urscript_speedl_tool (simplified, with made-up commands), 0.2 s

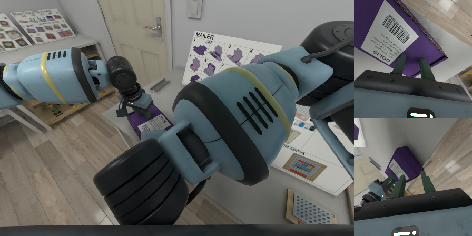R -45 307 151, -5 82 57, 9 57 -82, 40. L -141 369 349, 7 98 16, -93 0 38, 36. Base. Camera 447, 0 74 67, 100 0 0

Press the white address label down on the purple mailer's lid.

right: speedl(in_tool([0.000, 0.000, 0.000, 0.00, 0.00, 0.00]), a=5)
right: rq_move(162)
left: speedl(in_tool([-0.055, -0.014, 0.015, 0.00, 0.00, 0.00]), a=5)
left: rq_move(171)
set_base([0.000, 0.000, 0.00])
